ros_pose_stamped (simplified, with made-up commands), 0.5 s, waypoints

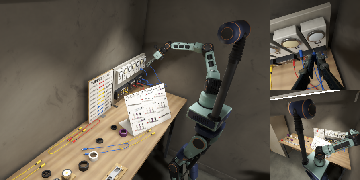R 736 -176 284, 57 14 -81, 22 -97 -1, 10. Base. Camera -395 1399 1036, 55 -69 -48, -74 -67 10
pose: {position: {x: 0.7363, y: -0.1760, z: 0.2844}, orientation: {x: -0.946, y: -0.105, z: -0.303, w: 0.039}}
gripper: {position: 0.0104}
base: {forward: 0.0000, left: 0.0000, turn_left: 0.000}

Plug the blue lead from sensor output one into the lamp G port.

pose: {position: {x: 0.7526, y: -0.1922, z: 0.2535}, orientation: {x: -0.946, y: -0.104, z: -0.306, w: 0.036}}
gripper: {position: 0.0000}
